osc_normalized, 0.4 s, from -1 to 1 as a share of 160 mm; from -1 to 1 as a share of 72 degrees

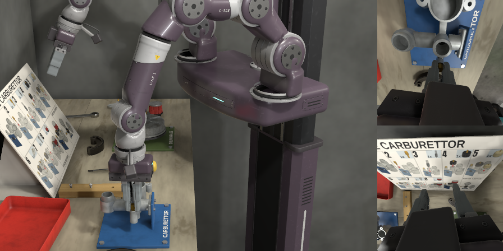R 460 -334 1118, 39 -14 -91, -34 -94 0, 51. L 456 165 912, -1 0 -100, -80 60 1, 11. Base. Camera 935 1192 1583, -48 -79 -39, -85 52 0

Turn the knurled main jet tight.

[0.000, 0.000, 0.000, 0.000, 0.000, 0.000, -0.09, -0.002, -0.001, 0.000, -0.002, -0.001, -0.533, 1.00, 0.000, 0.000, 0.000]
